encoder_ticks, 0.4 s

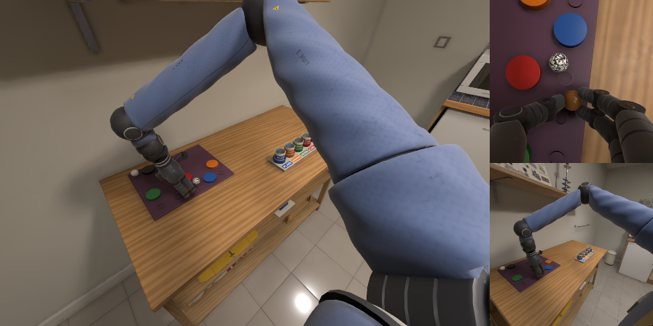R joints 114 10 -124 107 -69 10 -20, 716 -28 42, 9 -24 -97, -94 -35 0, 16, tips 0 -20 175, 15 19 177, -15 17 177. Torso joints 621. Base. Head -24 40. Camera 135 -37 627, 70 -31 -64, -41 -91 0
3345,2159,634,3260,1258,2161,1826,16,0,-20,175,15,19,177,-15,17,177,621,0,0,2048,1773,2501

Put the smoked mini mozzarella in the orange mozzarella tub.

3345,2261,678,3263,1317,2229,1762,1,0,-13,174,15,13,176,-15,13,176,621,0,0,2048,1773,2501
